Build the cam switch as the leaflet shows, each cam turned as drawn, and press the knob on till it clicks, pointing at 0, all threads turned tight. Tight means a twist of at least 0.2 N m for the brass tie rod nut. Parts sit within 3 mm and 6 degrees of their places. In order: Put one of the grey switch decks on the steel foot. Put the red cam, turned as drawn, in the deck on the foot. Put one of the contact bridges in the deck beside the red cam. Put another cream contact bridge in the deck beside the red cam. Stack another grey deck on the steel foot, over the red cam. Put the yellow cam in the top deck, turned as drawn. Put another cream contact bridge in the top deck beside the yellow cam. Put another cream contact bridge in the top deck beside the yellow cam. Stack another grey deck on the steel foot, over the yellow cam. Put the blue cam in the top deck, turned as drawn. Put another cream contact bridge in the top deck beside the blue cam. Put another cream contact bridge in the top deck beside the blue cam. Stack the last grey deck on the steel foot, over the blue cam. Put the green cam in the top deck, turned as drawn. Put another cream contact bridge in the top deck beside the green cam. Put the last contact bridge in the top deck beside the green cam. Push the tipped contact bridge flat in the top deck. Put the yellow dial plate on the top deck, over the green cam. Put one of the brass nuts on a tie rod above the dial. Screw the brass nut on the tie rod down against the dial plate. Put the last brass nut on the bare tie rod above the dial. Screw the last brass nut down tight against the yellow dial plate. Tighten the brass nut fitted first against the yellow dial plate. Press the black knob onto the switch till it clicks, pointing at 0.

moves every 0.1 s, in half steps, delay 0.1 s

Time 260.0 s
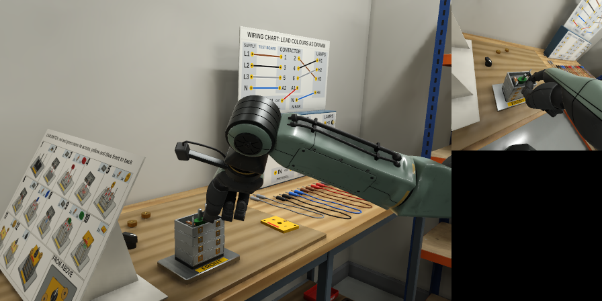C511 R501573411484599501502500600000t542593613i536631645m507548578r486545571e597537376

Ri500504499
R500502500
Ri501504499
R499502502i501504498
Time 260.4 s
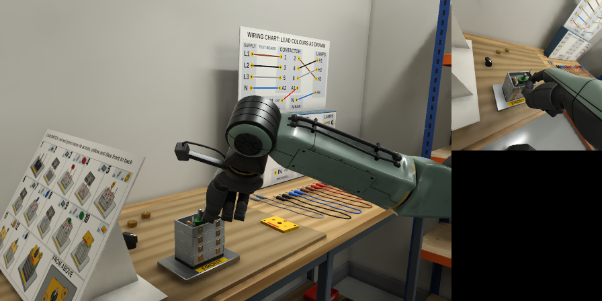C511 R501573411484599501502499600000t542593613i536631646m507548578r486545571e597537376

R499504502i501505498
hold
Ri501504498
Ri501505498
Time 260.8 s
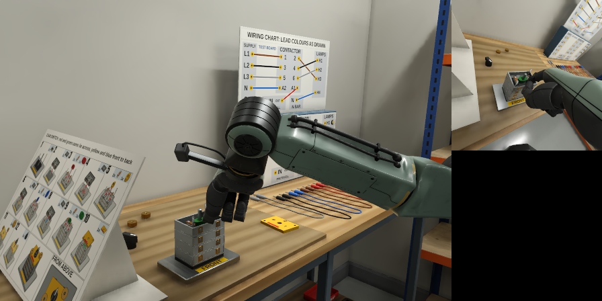C511 R501573411484599501502499600000t542593613i537632646m507548578r486545571e597537376

hold
Ri501504498
Ri502505497
hold
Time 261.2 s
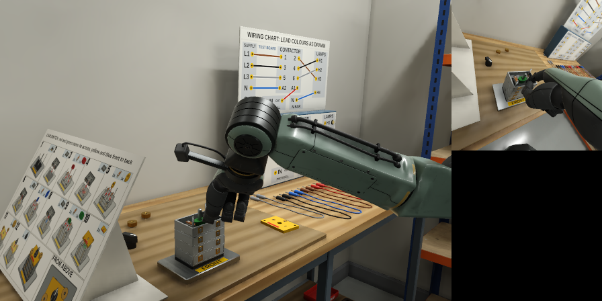C511 R501573411484599501502499600000t542593613i537632645m507548578r486545571e597537376

Ri501504498
hold
R500500504
hold
Ri501504499
R499502502i501504499
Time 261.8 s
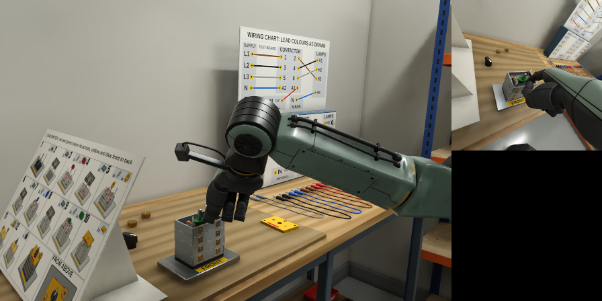C511 R501573411484599501502500600000t542593613i537631645m507548578r486545571e597537376

hold
R499504502
hold
hold
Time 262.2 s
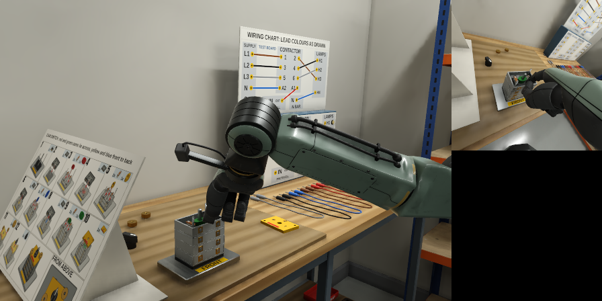C511 R501573411484599501502499600000t542593613i537631645m507548578r486545571e597537376

hold
Ri501505498
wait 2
R498502499
hold
